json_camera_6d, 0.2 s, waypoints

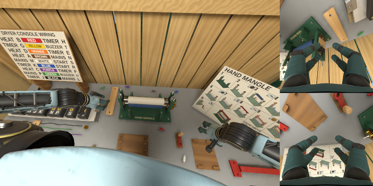R 355 208 543, 18 32 93, -71 -61 34, 44, tips 19 -30 131, 19 30 131, -19 30 131, -19 -30 131. L -214 49 622, 32 12 94, -78 -53 34, 29, tips 18 23 131, 19 -23 131, -19 -23 131, -19 22 131. Base. Camera 1549, 0 -55 -84
{"right": {"position": [0.355, 0.208, 0.543], "rotation": [-0.677, 0.727, -0.117, -0.714, -0.610, 0.343], "gripper": 0.044, "thumb": [0.019, -0.030, 0.131], "index": [0.019, 0.030, 0.131], "middle": [-0.019, 0.030, 0.131], "ring": [-0.019, -0.030, 0.131]}, "left": {"position": [-0.214, 0.049, 0.622], "rotation": [-0.537, 0.840, 0.080, -0.778, -0.530, 0.337], "gripper": 0.029, "thumb": [0.018, 0.023, 0.131], "index": [0.019, -0.023, 0.131], "middle": [-0.019, -0.023, 0.131], "ring": [-0.019, 0.022, 0.131]}, "base": [0.000, 0.000, 0.000]}

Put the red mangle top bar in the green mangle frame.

{"right": {"position": [0.426, 0.252, 0.542], "rotation": [-0.806, 0.583, -0.104, -0.566, -0.707, 0.425], "gripper": 0.044, "thumb": [0.019, -0.030, 0.131], "index": [0.019, 0.031, 0.131], "middle": [-0.019, 0.030, 0.131], "ring": [-0.019, -0.030, 0.131]}, "left": {"position": [-0.214, 0.049, 0.622], "rotation": [-0.538, 0.839, 0.078, -0.778, -0.530, 0.336], "gripper": 0.029, "thumb": [0.018, 0.023, 0.131], "index": [0.019, -0.022, 0.131], "middle": [-0.019, -0.023, 0.131], "ring": [-0.019, 0.022, 0.131]}, "base": [0.000, 0.000, 0.000]}
